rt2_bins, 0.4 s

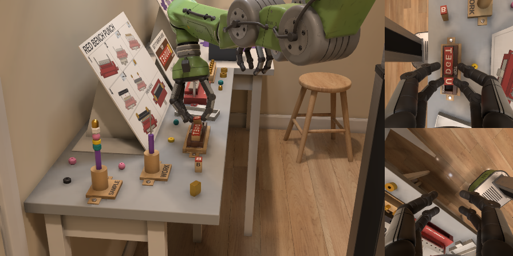R 188 -578 76, 0 0 -100, -67 74 0, 41, tips 18 -28 147, 18 29 147, -18 28 147, -18 -28 146. L 349 -177 67, -14 35 -93, 99 -4 -17, 31, tips 18 24 147, 18 -24 147, -18 -16 149, -18 16 149. Base. Camera 275 968 542, 7 -91 -40, -100 -7 0

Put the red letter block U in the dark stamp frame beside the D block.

0 128 128 128 128 128 128 173 128 128 128 128 128 128 128 128 128 128 128 128 127 128 123 129 116 128 192 128 128 128 128 128 128 128 128 128 128 128 128 128 128 128
